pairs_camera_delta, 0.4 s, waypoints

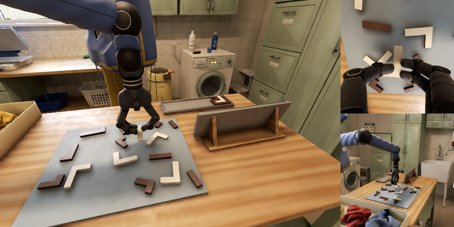R -117 64 596, 1 86 51, -98 11 -17, 12, tips 0 -18 159, 15 16 160, -15 16 160. Camera 430, -1 -86 -52

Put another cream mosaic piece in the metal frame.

position x=+107 y=-56 z=+89 rotation rx=+0.4 ry=+0.1 rz=-0.3 grip=-12 thumb thumb_x=+0 thumb_y=+4 thumb_z=-3 index index_x=+0 index_y=-4 index_z=-2 middle middle_x=+0 middle_y=-3 middle_z=-2
